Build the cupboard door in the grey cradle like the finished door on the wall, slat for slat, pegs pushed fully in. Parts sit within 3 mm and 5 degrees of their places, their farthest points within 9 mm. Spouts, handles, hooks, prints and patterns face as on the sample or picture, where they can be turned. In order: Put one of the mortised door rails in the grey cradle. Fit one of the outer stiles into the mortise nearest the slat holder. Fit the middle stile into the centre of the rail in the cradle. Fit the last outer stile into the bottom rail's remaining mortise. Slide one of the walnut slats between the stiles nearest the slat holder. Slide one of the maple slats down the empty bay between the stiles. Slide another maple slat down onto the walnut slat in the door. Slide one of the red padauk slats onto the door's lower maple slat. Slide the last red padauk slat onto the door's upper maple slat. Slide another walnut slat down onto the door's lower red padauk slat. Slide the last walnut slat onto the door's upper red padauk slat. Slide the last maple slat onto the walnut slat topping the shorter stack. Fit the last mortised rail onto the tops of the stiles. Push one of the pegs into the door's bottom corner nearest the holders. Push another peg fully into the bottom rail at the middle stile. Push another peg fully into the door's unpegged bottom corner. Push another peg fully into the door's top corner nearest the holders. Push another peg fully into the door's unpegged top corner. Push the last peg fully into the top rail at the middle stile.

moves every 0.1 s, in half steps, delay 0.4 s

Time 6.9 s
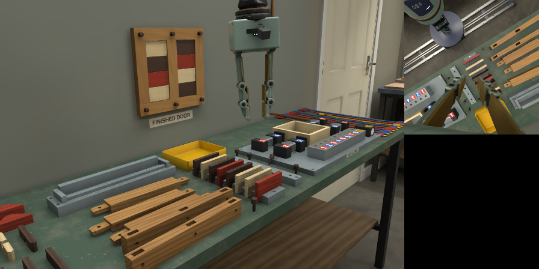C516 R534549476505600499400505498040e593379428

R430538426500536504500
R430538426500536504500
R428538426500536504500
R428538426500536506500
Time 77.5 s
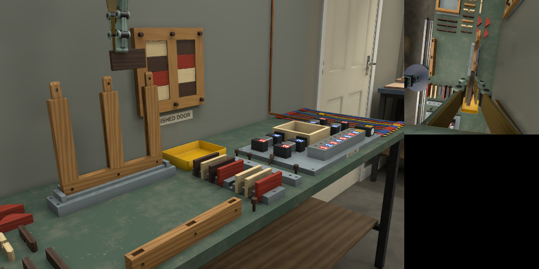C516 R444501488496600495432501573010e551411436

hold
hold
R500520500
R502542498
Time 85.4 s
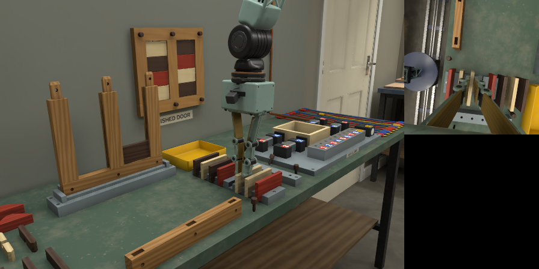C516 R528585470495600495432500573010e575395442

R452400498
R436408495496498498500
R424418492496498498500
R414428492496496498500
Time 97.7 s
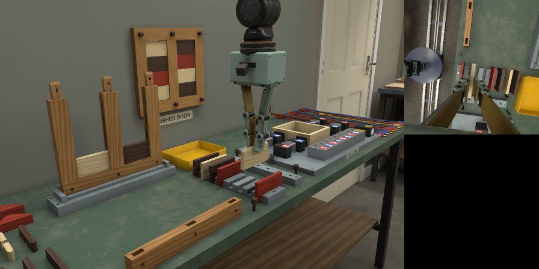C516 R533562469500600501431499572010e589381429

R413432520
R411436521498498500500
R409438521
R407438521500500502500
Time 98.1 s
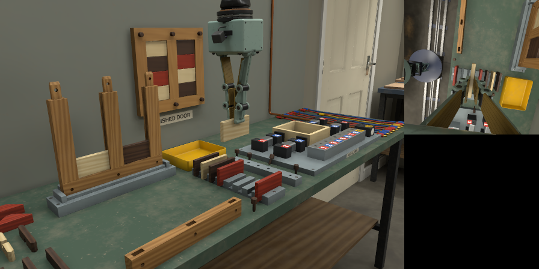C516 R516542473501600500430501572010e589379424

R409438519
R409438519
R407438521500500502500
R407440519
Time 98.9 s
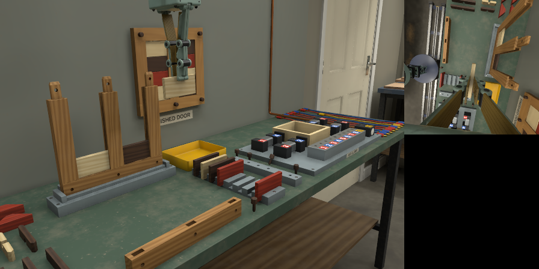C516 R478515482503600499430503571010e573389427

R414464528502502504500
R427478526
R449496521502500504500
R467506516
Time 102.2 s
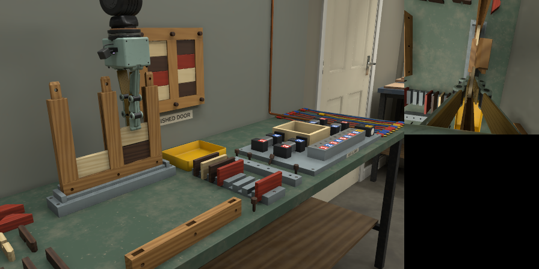C516 R448557492501600501431500573010e542423441

hold
hold
R502496500
R502480500
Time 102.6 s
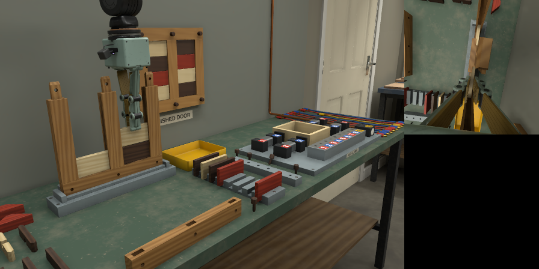C516 R448557492501600501431500573020e542423441

R504460494
R523452473
R547456450
R567470435
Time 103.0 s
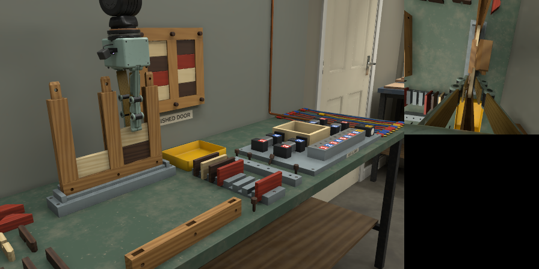C516 R448555492500600501431500573023e543423440

R578486432
R587502436
R597508447
R602518461496498496500
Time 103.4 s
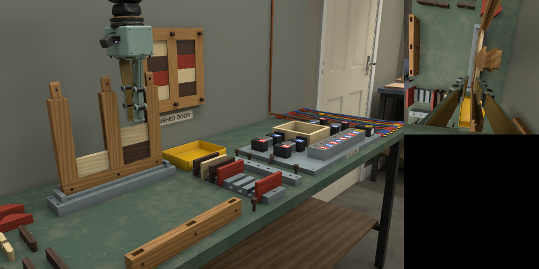C516 R455547485500600501431499573023e551410434

R604524471
R603530479496498496500
R605532485
R605534487498498496500
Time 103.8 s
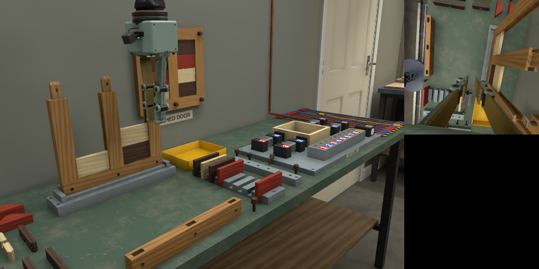C516 R474548473499600502431498573023e564396427

R605534487
R603532487
R603532489
R603534487
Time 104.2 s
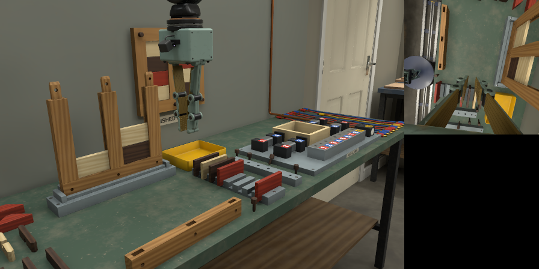C516 R496554468499600501430499572023e574389426

R605534485
R601540487500502498500
R595546489
R575550490
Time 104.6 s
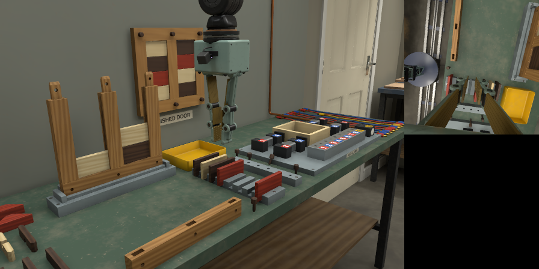C516 R518562465499600501430499571023e582384426

R552552493498502496500
R528542495
R512532499
R502520500
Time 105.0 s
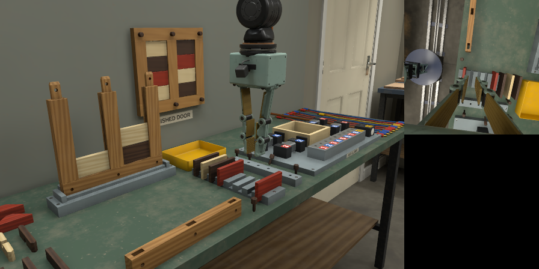C516 R539571463498600501431498572023e586383430

R500512500
R500504500
hold
hold
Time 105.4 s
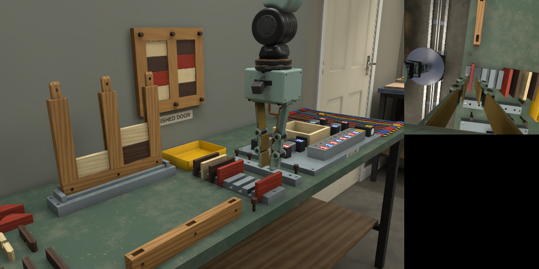C516 R544579462499600500431499573023e583386434

hold
R502514498
R502528498
R500532500
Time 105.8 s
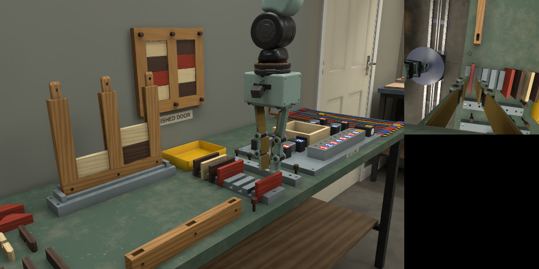C516 R544580462500600500431500572023e582387434

R500524500
R500516500
R500512500
R500506500
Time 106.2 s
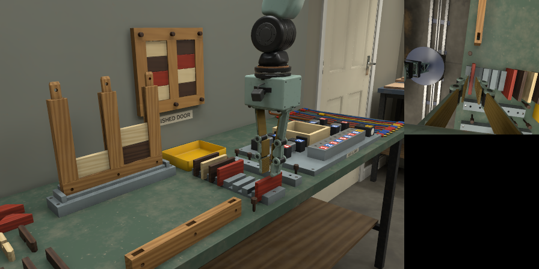C516 R544584462500600500431500572023e579390436

hold
hold
R500500500500500500477
hold
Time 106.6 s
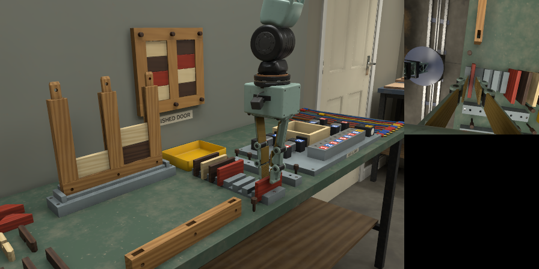C516 R544587462500600500431500573023e577392438

hold
hold
hold
hold
R500496500
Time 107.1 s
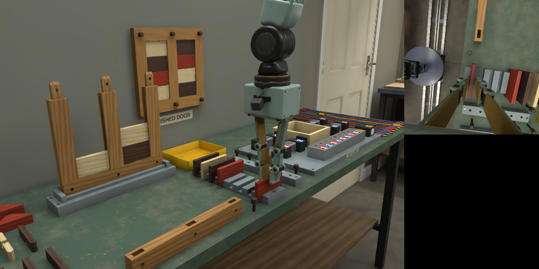C516 R544587462500600500431500573011e577392438

R500478500
R500454500
R494428500
R484410499
R468400500
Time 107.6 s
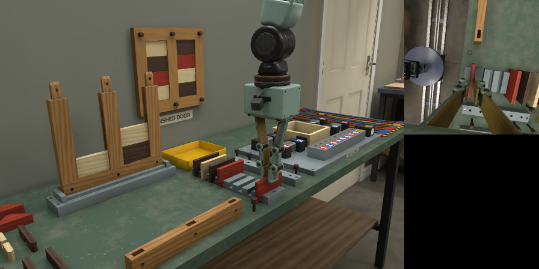C516 R544586462500600500431500573010e578391437

R450402501498498498500
R434412501498496498500
R422422502498496498500
R412430502
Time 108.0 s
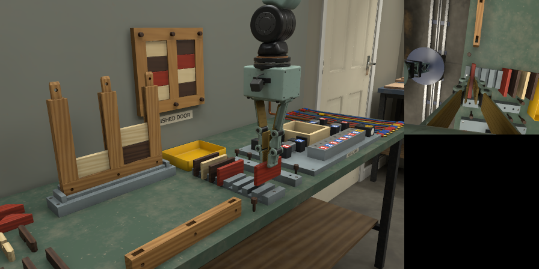C516 R541568462499600501431499573010e589381427

R406438503498498498500
R402444501
R400448503498498500500
R400450501
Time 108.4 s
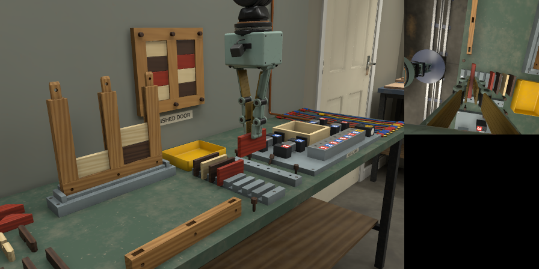C516 R526550462502600500430501571010e591378420

R398452503
R398450503500500500500
R398450503
R398450503
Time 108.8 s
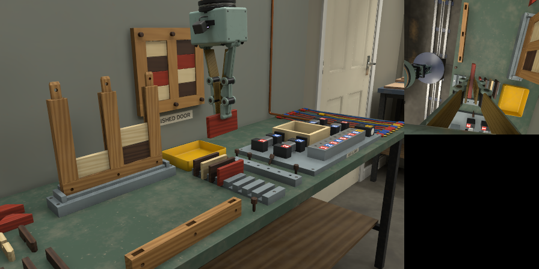C516 R505538463504600499429504570010e583381419

R400450501500500502500
R400450503498502502500
R398452503
R398452503500502502500
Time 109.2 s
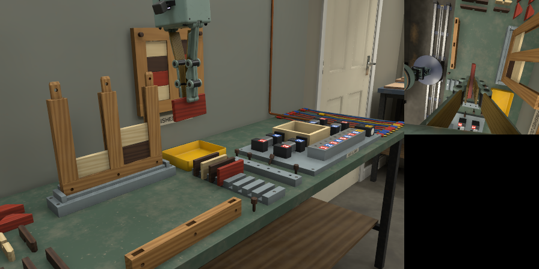C516 R484527463505600499429505570010e573387419

R398452503
R398454503502502504500
R398456503502502506500
R396458507502502506500
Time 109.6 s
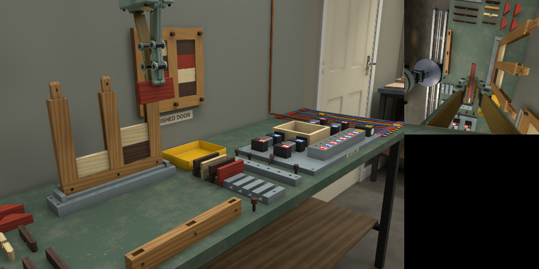C516 R463516464506600498430506571010e561396420

R395462509504502506500
R405476511504504506500
R423488514502502508500
R445500515
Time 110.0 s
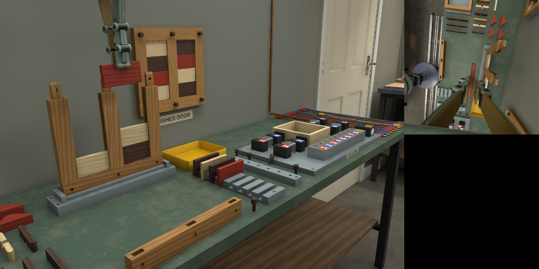C516 R445507464505600498431505572010e547408422

R465508514
R481512511502502504500
R492510510
hold
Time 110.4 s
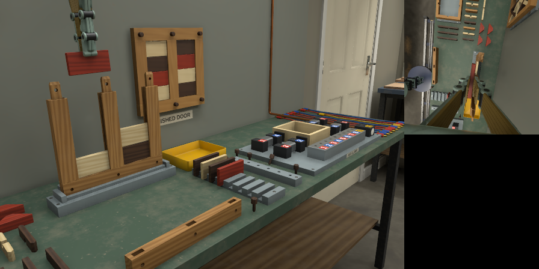C516 R427501467502600500432502573010e535424425

hold
hold
hold
R498500500
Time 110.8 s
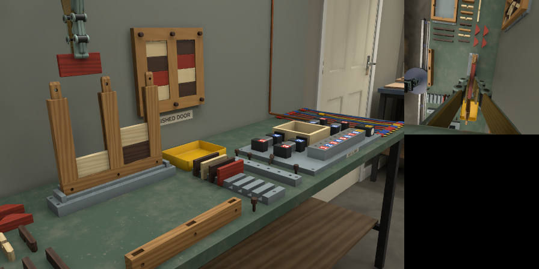C516 R423503469500600500433500574010e533426426

hold
hold
hold
R502520500
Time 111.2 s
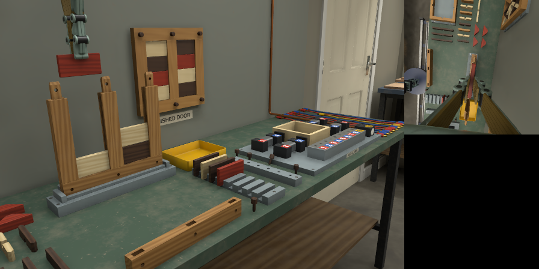C516 R423503469500600500433500574010e533426426

R502542498
R500558500498498500500
R500558500
R500552500500500500500
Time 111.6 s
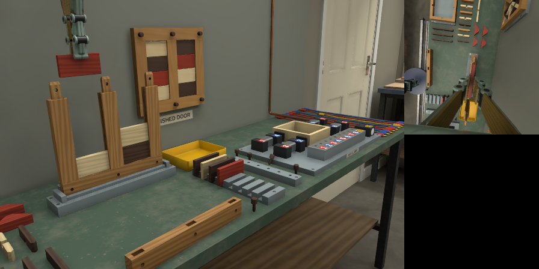C516 R423503469500600500433500574010e533426426

R500548498
R500564500
R500598502
R502614504
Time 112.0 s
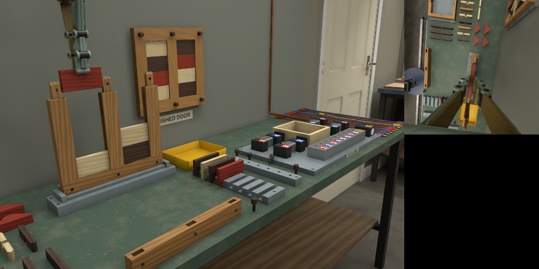C516 R424515469501600499432501573010e533427427

R504612504500498502500
R502604504
R504592504
R504572504
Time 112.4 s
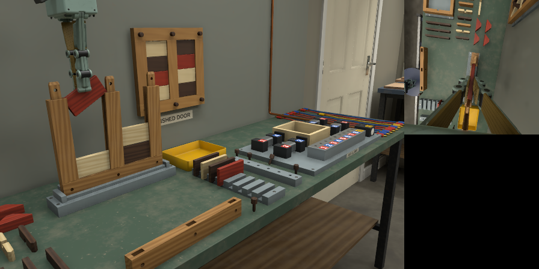C516 R423533468501600500432501573011e531430427

R504550504
R504536504
R504542504
hold
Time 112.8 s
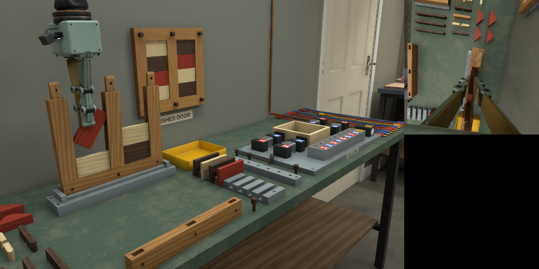C516 R423551468501600500431501573011e528434428

hold
hold
R502522502
hold
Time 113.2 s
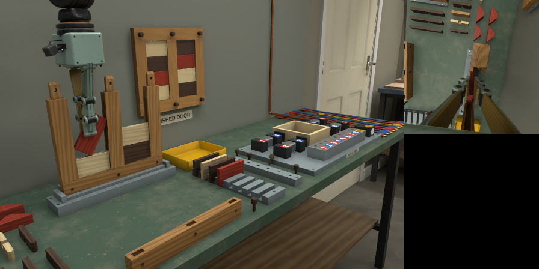C516 R423554469499600500431500573011e528434428

R502514502
R500506500
R500496500
R500488500502500496500
R500478500
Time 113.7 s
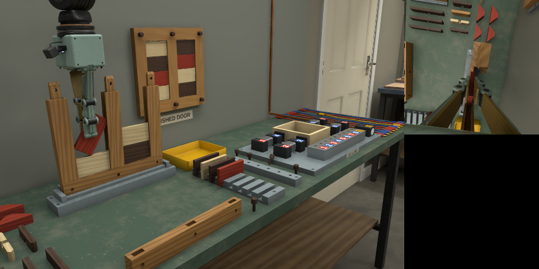C516 R423554468500600500431500573010e528434428

R500474500504500496500
R500476500504500496500
R498480498
R498486498502500496500
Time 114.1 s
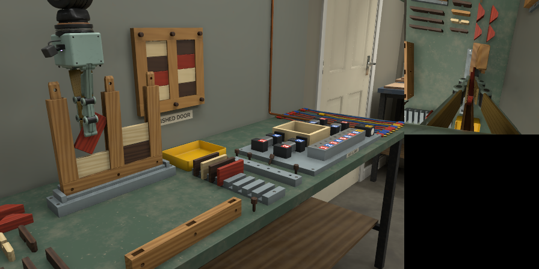C516 R423552468501600501431500573010e528434428

R498492500
R500498500
hold
hold
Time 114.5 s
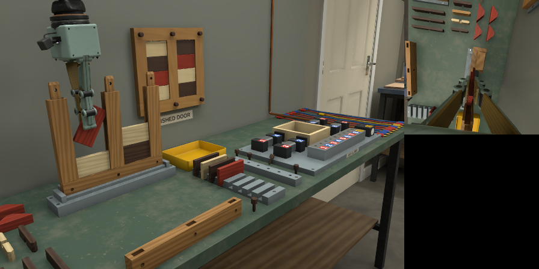C516 R423547468504600503431500573010e528434426

hold
R500478500
R500454500
R500432500
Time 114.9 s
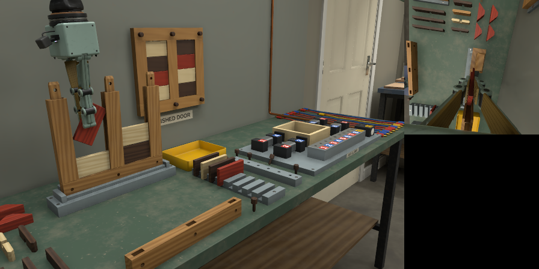C516 R423547468504600503431500573010e527435426

R500426502
R502418502
R502418502
R502420502
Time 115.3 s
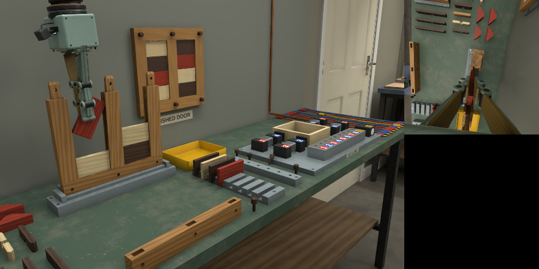C516 R423537468504600503431500573010e529432426

R502424498
R519434481
R538450460
R559472439
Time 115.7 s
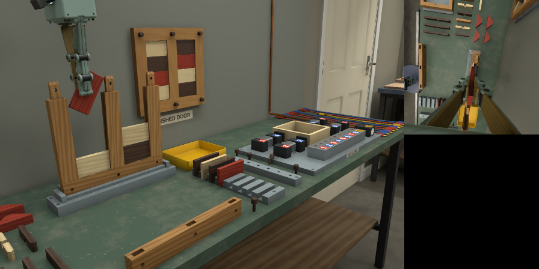C516 R423522469504600503431500573010e531429425

R572492430498498500500
R585512438492494498500
R592526455482490497500
R595542479472488497500
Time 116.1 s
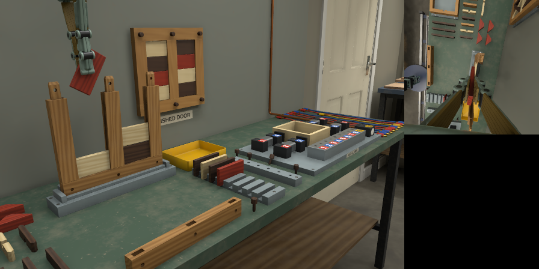C516 R431511461503600504431500573010e539417420

R594550499466486498500
R591558515462486500500
R587564524462486504500
R585564530464488508500
